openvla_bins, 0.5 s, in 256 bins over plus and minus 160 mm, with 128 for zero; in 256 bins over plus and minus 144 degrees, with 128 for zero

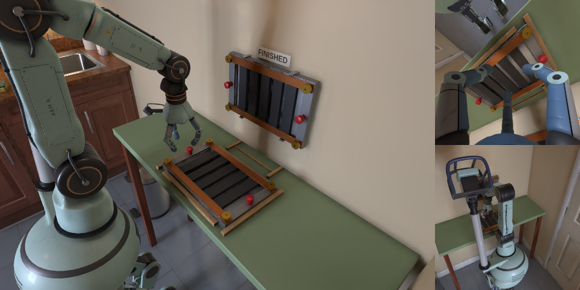R -117 -11 885, 2 80 60, 51 -52 68, 60, tips 0 -38 146, 33 19 146, -33 19 146. Base. Camera 677, -2 -80 -59

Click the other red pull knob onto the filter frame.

done
